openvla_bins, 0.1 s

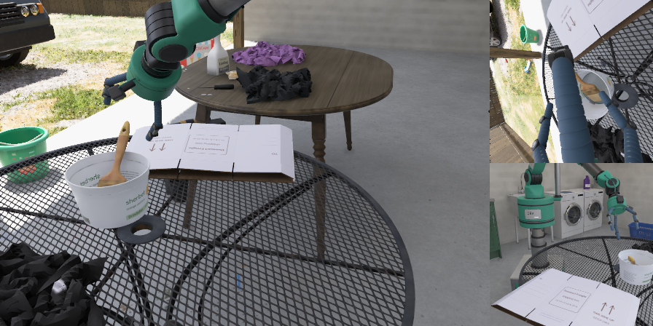R -253 -122 952, -41 36 84, 91 24 35, 128. Camera 577, 0 -89 -45

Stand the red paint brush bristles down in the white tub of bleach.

done
